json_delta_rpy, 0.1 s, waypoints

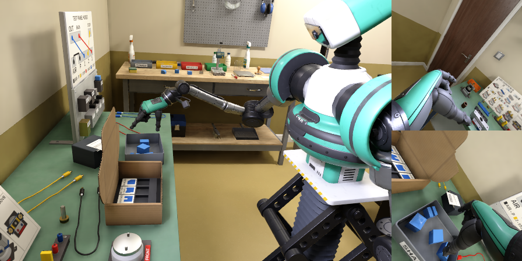R 534 -410 126, 28 -13 -95, 91 34 23, 67, tips 15 -9 124, 15 102 125, 6 44 74, -10 40 67, -22 39 60. L 240 531 270, 84 -43 -34, -46 -89 -1, 65, tips 15 9 124, 15 -98 125, 6 -44 75, -10 -40 66, -22 -39 60. Base. Camera 518 680 570, -16 -91 -38, -99 15 6

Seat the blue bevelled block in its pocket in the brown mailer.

{"right": {"position": {"x": -5.3, "y": -48.9, "z": -10.0}, "rotation": {"roll": 5.7, "pitch": 5.8, "yaw": -8.5}, "grip": 0.47, "thumb": {"thumb_x": 0.1, "thumb_y": 15.9, "thumb_z": 0.7}, "index": {"index_x": -0.3, "index_y": -16.6, "index_z": 0.8}, "middle": {"middle_x": 0.0, "middle_y": 0.0, "middle_z": -0.1}, "ring": {"ring_x": -0.2, "ring_y": 0.1, "ring_z": 0.5}, "little": {"little_x": 0.3, "little_y": 0.0, "little_z": -0.2}}, "left": {"position": {"x": 52.3, "y": -41.4, "z": 0.2}, "rotation": {"roll": 7.3, "pitch": 2.4, "yaw": -6.9}, "grip": 0.45, "thumb": {"thumb_x": 0.1, "thumb_y": -15.9, "thumb_z": 0.7}, "index": {"index_x": 0.0, "index_y": 16.6, "index_z": 0.1}, "middle": {"middle_x": -0.1, "middle_y": 0.7, "middle_z": 0.2}, "ring": {"ring_x": 0.0, "ring_y": -0.1, "ring_z": 0.0}, "little": {"little_x": 0.6, "little_y": 0.1, "little_z": -0.2}}, "base": {"forward": -0.1, "left": -0.2, "turn_left": 0.0}}
